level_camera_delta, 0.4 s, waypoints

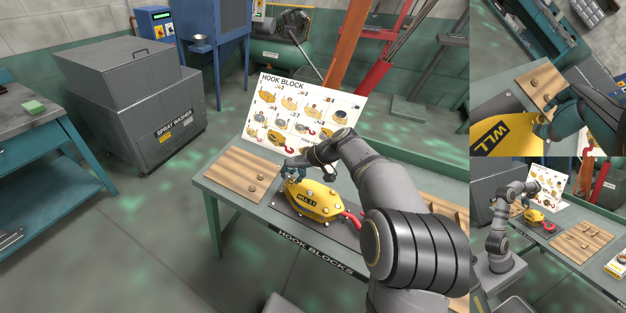R 188 517 427, 1 100 0, -89 1 46, 16, tips 13 19 104, 13 59 106, 5 36 62. Base. Camera 589, 0 70 72, 100 0 0

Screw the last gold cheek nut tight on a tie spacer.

R502506501500430502499t500500500i500500500m500500500 B500500500
